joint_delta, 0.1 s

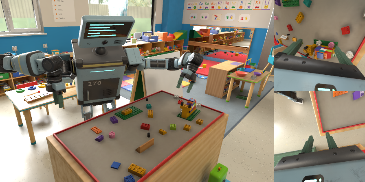R joints 151 58 -105 114 -71 94 -58, 449 -288 167, 1 0 -100, 92 39 0, 42. L joints 72 82 -22 96 111 -96 30, 449 469 151, 16 -45 -88, -21 86 -47, 110. Torso joints 367. Base. Camera 1383 -243 598, -85 35 -38, 37 93 2

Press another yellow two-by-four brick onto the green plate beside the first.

L581443439520490497512500 B500500500
